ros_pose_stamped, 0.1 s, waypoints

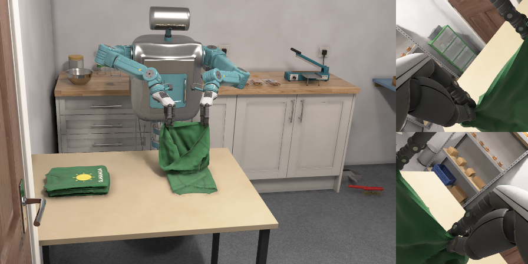R 699 -82 213, 23 7 -97, 92 30 24, 0, tips 15 37 125, 24 47 125, 3 46 125. L 701 64 213, 23 -7 -97, -92 31 -24, 0, tips 13 -38 125, 21 -47 124, 3 -48 125. Base. Camera 2483 -382 856, -91 22 -35, 21 98 5
right_pose: {position: {x: 0.6990, y: -0.0820, z: 0.2133}, orientation: {x: 0.584, y: 0.803, z: 0.097, w: 0.073}}
right_gripper: {position: 0.0000}
right_thumb: {thumb_x: 0.0154, thumb_y: 0.0373, thumb_z: 0.1252}
right_index: {index_x: 0.0245, index_y: 0.0473, index_z: 0.1248}
right_middle: {middle_x: 0.0034, middle_y: 0.0458, middle_z: 0.1247}
left_pose: {position: {x: 0.7012, y: 0.0642, z: 0.2132}, orientation: {x: -0.578, y: 0.807, z: -0.097, w: 0.073}}
left_gripper: {position: 0.0000}
left_thumb: {thumb_x: 0.0127, thumb_y: -0.0379, thumb_z: 0.1252}
left_index: {index_x: 0.0209, index_y: -0.0468, index_z: 0.1244}
left_middle: {middle_x: 0.0032, middle_y: -0.0475, middle_z: 0.1249}
base: {forward: 0.0000, left: 0.0000, turn_left: 0.000}

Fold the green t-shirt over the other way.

right_pose: {position: {x: 0.6652, y: -0.0842, z: 0.2132}, orientation: {x: 0.586, y: 0.804, z: 0.082, w: 0.059}}
right_gripper: {position: 0.0009}
right_thumb: {thumb_x: 0.0170, thumb_y: 0.0590, thumb_z: 0.1174}
right_index: {index_x: 0.0193, index_y: 0.0359, index_z: 0.1195}
right_middle: {middle_x: 0.0051, middle_y: 0.0399, middle_z: 0.1220}
left_pose: {position: {x: 0.6666, y: 0.0622, z: 0.2125}, orientation: {x: -0.579, y: 0.808, z: -0.088, w: 0.064}}
left_thumb: {thumb_x: 0.0167, thumb_y: -0.0620, thumb_z: 0.1161}
left_index: {index_x: 0.0199, index_y: -0.0364, index_z: 0.1200}
left_middle: {middle_x: 0.0043, middle_y: -0.0422, middle_z: 0.1223}
base: {forward: 0.0001, left: 0.0000, turn_left: 0.000}
